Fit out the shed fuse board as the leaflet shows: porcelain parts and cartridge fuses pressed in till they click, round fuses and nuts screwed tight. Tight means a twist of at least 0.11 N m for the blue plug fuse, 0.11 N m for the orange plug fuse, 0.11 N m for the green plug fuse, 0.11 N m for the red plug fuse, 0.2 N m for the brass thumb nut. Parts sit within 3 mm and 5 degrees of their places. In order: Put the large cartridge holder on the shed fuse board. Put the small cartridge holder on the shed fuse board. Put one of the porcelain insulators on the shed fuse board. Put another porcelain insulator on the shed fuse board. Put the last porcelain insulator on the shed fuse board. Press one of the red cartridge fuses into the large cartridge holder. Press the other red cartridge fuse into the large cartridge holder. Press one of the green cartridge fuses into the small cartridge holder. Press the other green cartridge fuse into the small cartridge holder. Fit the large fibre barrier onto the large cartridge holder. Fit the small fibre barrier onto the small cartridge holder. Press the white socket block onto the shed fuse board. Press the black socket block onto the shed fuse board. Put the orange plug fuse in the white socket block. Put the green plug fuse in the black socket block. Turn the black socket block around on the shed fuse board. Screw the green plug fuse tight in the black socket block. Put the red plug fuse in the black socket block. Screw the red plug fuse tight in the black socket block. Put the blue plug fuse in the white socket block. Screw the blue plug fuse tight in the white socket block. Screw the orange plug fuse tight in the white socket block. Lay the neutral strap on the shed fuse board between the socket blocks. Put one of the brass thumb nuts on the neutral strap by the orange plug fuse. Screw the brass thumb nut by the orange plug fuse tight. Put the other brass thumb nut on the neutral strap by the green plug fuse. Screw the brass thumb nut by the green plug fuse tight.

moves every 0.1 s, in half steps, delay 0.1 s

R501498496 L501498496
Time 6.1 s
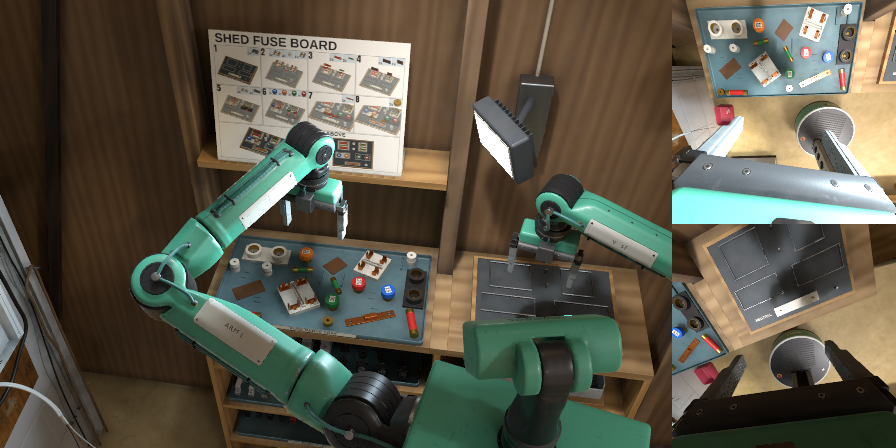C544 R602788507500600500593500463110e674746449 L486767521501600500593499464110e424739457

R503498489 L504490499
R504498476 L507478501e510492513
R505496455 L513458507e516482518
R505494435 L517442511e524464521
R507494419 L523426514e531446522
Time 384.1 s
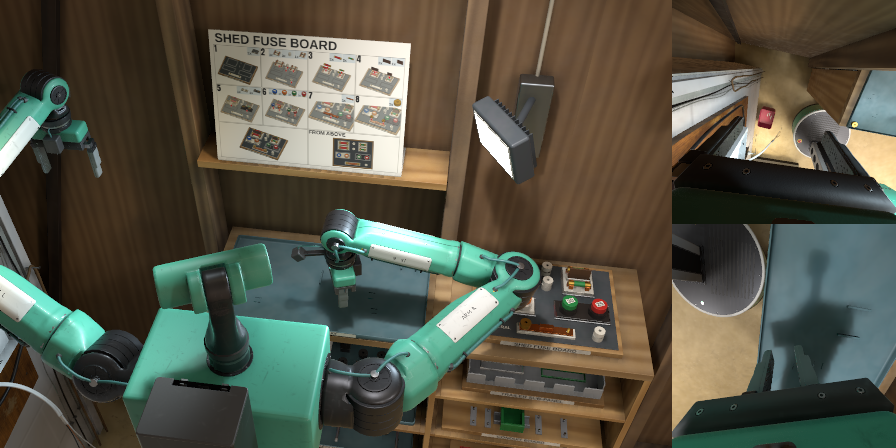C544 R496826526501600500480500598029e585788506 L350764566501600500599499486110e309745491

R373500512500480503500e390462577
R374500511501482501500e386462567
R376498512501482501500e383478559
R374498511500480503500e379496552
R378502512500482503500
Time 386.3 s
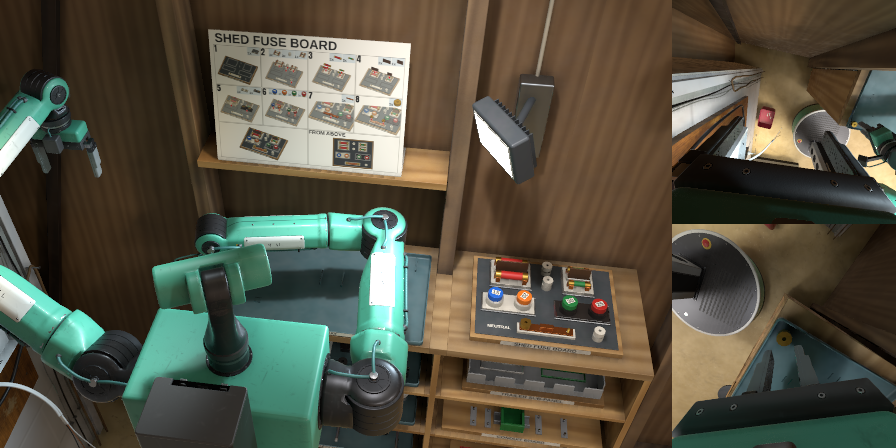C544 R429835533500600500447500585029e523785534 L350764566501600500599499486110e309745491

R493528496500482500500
R497532497500484500500
R501530499500490500500
R501522499
R501510499
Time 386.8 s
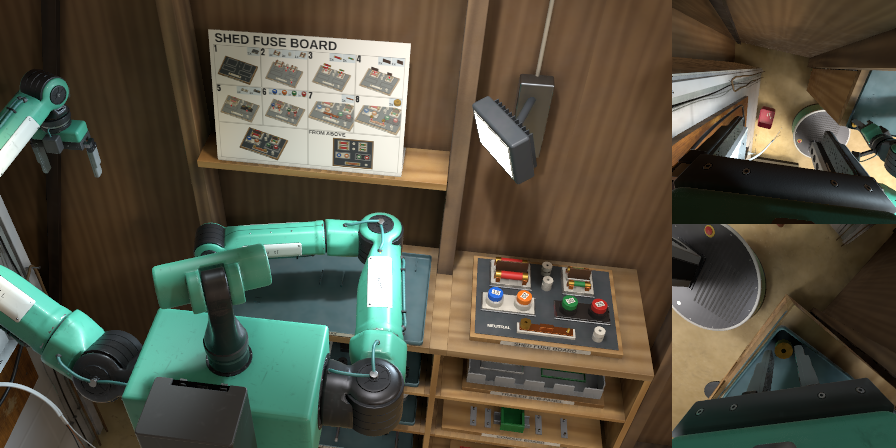C544 R428843533500600500437500578029e521789534 L350764566501600500599499486110e309745491

hold
hold
R503498497500500500471
hold
hold
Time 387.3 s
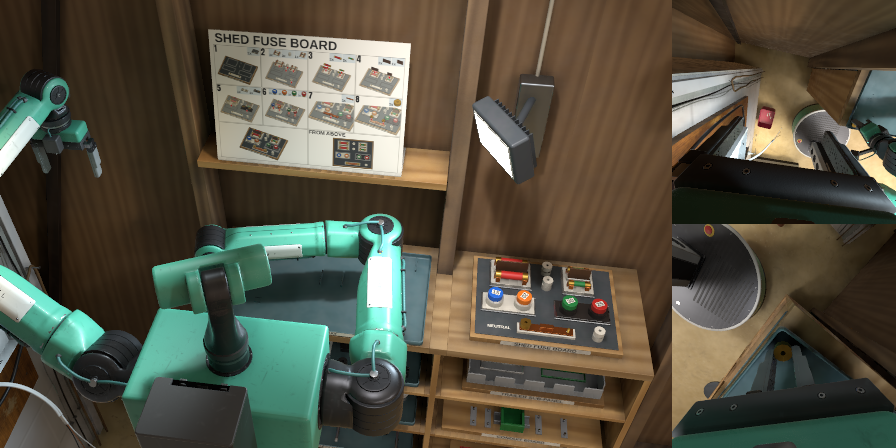C544 R428844533500600500437500578022e521790534 L350764566501600500599499486110e309745491

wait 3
R500484497
R501468499
R504452499500492500500
R514446497500482500500
R541436493500470500500
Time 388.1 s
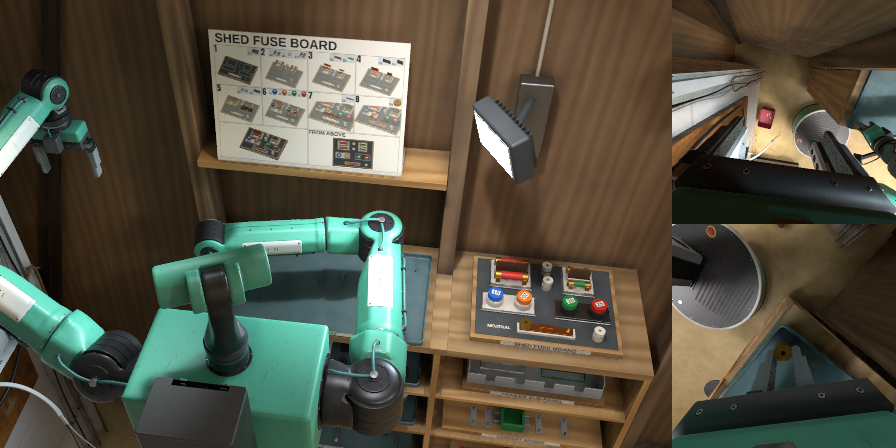C544 R428839533500600500436500577022e521787534 L350764566501600500599499486110e309745491

R572432490500462500500
R603448487500456500500
R622470485500452500500
R631488484500452500500
R633496482500452500500
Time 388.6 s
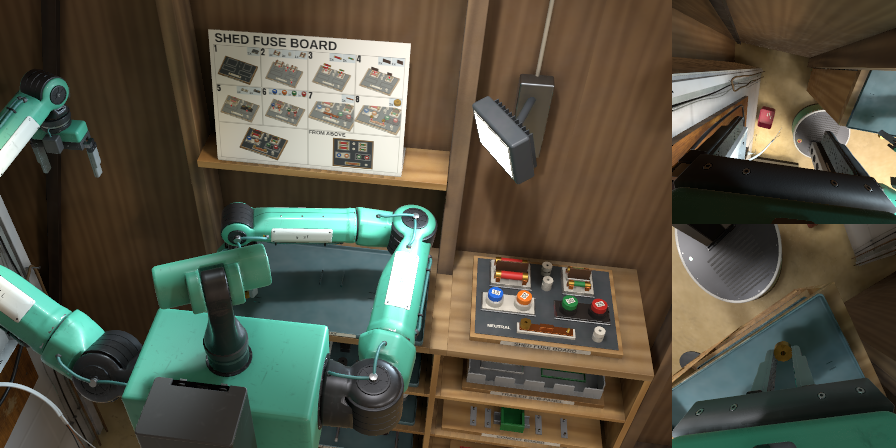C544 R448825530500600500413500550022e541781531 L350764566501600500599499486110e309745491

R634500481499452499500
R634500481499452499500
R636500482499452499500
R633500482499452499500
R634500484500452500500
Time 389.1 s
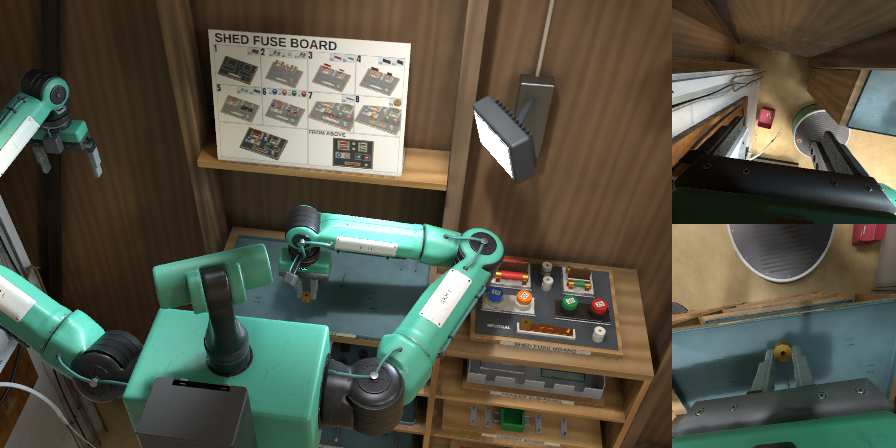C544 R483825527499600500400499509022e574785515 L350764566501600500599499486110e309745491

R634500484500454500500
R636500482501454499500
R633500482500454497500
R633500482500452497500
R633500482499452499500
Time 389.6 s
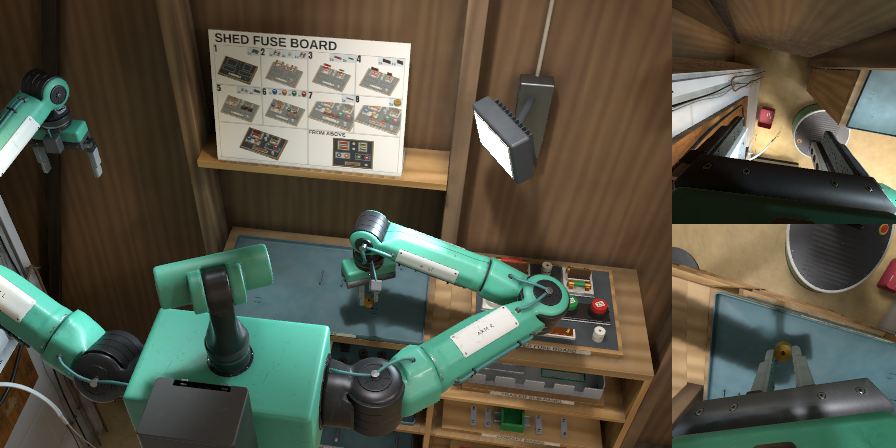C544 R517825523499600501406500467022e601790485 L350764566501600500599499486110e309745491

R634498484500452500500
R633498482500454500500
R631498484501454499500
R631500484501452499500
R633498485500452500500
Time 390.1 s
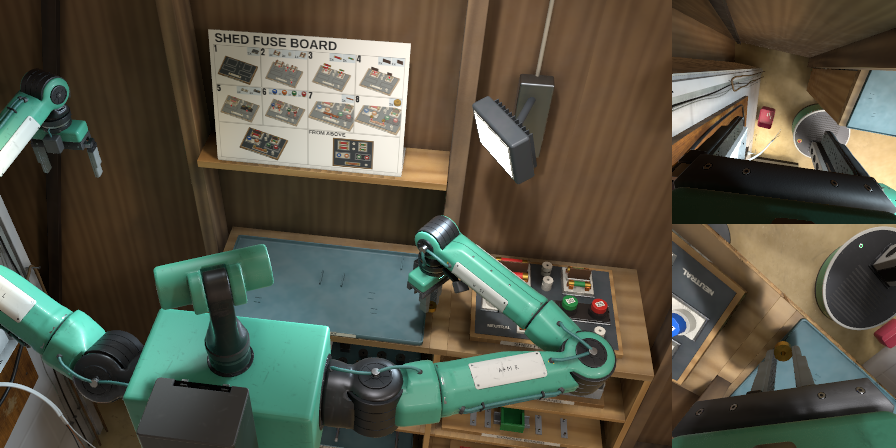C544 R552825519499600500428500431022e613790451 L350764566501600500599499486110e309745491

R631498484499452499500
R633498482500452497500
R631500484501450499500
R631498484501450499500
R630498482500452500500
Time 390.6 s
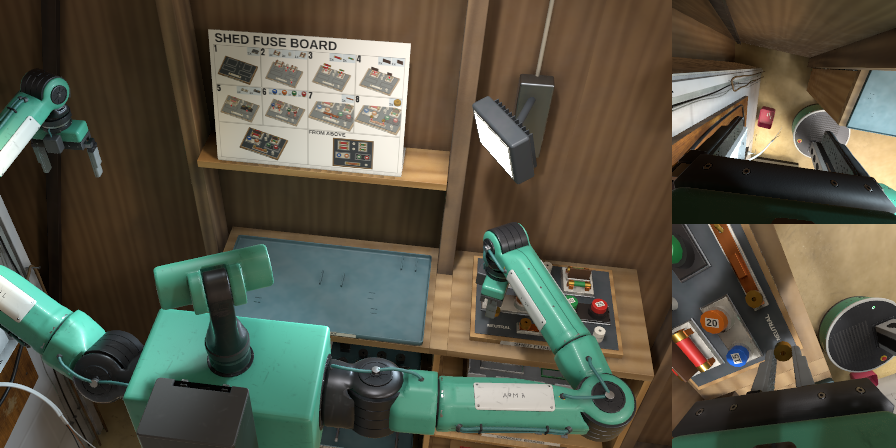C544 R587825515499600501464500407022e614788427 L350764566501600500599499486110e309745491

R626502484500454500500
R620506487501454499500
R603514487500460497500
R581520490500466497500
R551526494500474497500
